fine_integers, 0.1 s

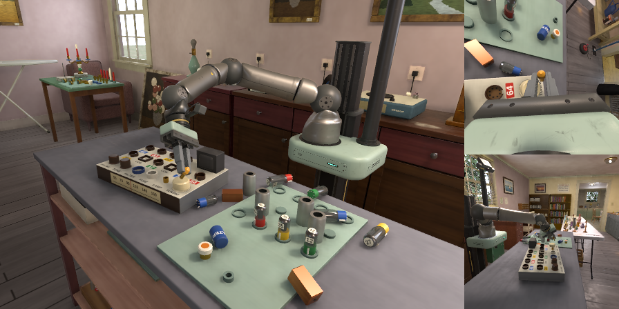R 681 -47 117, 34 61 -71, 85 11 51, 16. Base. Camera 1118 555 460, -67 -65 -37, -70 71 2
68121,-4691,11746,-16732,-22730,-11492,1565,0,0,0

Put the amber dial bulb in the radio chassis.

68351,-8022,11890,-18345,-19199,-11321,1371,0,-1,0
